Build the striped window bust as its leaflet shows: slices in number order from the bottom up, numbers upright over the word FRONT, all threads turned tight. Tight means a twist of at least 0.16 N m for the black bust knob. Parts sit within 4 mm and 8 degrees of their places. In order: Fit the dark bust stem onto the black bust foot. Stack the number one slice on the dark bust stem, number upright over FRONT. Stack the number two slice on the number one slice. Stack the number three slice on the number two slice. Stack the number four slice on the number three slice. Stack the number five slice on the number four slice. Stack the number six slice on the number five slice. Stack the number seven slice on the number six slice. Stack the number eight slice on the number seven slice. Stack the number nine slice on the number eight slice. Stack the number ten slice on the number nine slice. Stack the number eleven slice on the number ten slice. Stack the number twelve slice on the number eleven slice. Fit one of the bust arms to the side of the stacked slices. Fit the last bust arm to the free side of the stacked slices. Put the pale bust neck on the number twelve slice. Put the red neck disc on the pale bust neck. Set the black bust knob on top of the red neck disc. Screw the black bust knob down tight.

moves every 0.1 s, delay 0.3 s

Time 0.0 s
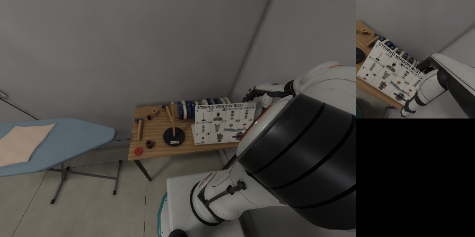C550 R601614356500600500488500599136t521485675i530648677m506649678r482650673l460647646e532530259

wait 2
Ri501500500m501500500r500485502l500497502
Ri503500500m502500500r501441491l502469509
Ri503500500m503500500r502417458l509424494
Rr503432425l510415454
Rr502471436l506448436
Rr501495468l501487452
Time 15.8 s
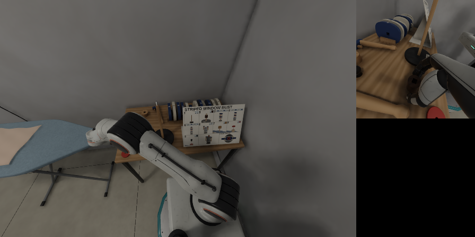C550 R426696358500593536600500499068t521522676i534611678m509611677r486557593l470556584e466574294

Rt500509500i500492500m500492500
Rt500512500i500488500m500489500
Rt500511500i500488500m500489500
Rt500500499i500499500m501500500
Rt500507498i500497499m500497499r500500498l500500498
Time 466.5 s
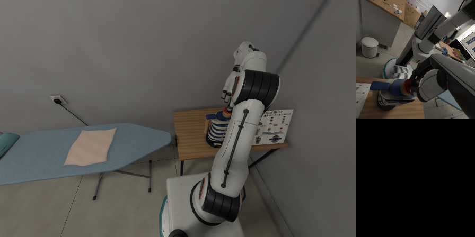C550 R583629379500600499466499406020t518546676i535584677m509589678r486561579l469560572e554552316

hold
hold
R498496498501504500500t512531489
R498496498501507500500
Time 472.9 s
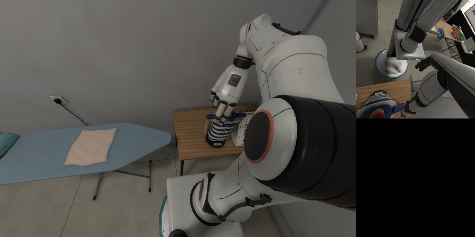C550 R556601345509597524447525419136t521484675i534648677m509649678r486557594l470556584e534530261

hold
hold
hold
hold
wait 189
done
